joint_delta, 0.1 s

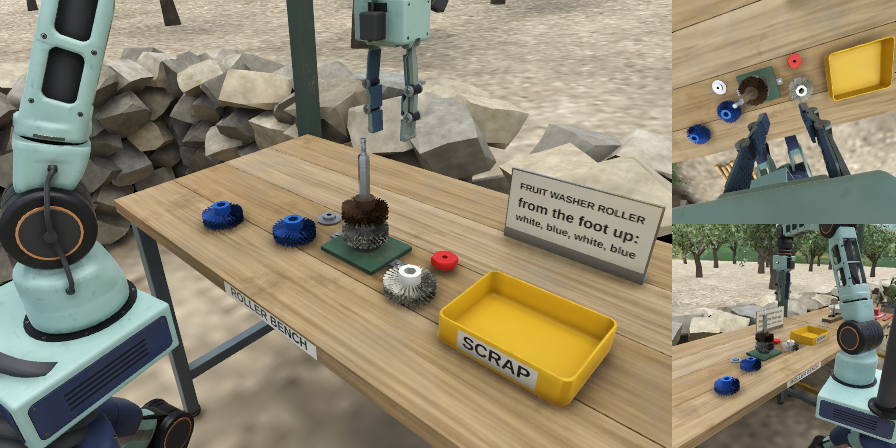R joints 28 19 -8 78 3 83 -23, 444 -276 287, 0 0 -100, -22 -98 0, 54. Torso joints 249. Base. Camera -227 -634 523, 72 51 -48, 55 -83 -5

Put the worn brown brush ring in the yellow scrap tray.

R455501516491496509560500 B500500500
